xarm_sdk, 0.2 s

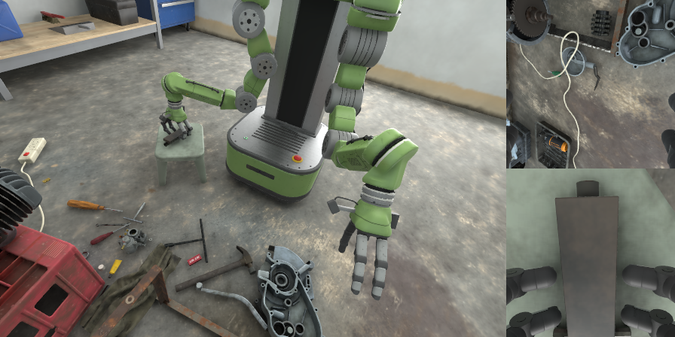R 251 -436 196, 7 1 -100, 0 -100 -1, 49, tips 18 -33 132, 18 32 131, -18 32 132, -18 -32 132. L 616 392 425, 50 18 -85, -83 -16 -53, 126, tips 18 74 147, 18 -74 147, -18 -74 147, -18 74 147. Camera 941 249 907, -67 -27 -69, -46 88 11
right.set_servo_cartesian([250.7, -436.1, 195.9, -179.5, -4.2, -0.1])
right.set_gripper_position(327)
right.move_thumb(18.4, -32.8, 132.1)
right.move_index(18.4, 31.8, 131.4)
right.move_middle(-18.4, 32.2, 131.8)
right.move_ring(-18.4, -32.3, 131.7)
left.set_servo_cartesian([615.7, 392.0, 425.3, -148.1, 4.2, -76.6])
left.set_gripper_position(850)
left.move_thumb(18.4, 74.0, 146.6)
left.move_index(18.4, -74.1, 146.5)
left.move_middle(-18.4, -74.1, 146.5)
left.move_ring(-18.4, 74.1, 146.5)

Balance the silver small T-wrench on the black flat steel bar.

right.set_servo_cartesian([250.6, -436.0, 195.7, -179.4, -4.2, -0.1])
right.set_gripper_position(343)
right.move_thumb(18.4, -33.5, 132.3)
right.move_index(18.4, 34.3, 132.3)
right.move_middle(-18.4, 34.0, 133.2)
right.move_ring(-18.4, -34.7, 132.6)
left.set_servo_cartesian([615.7, 392.0, 425.3, -148.1, 4.1, -76.6])
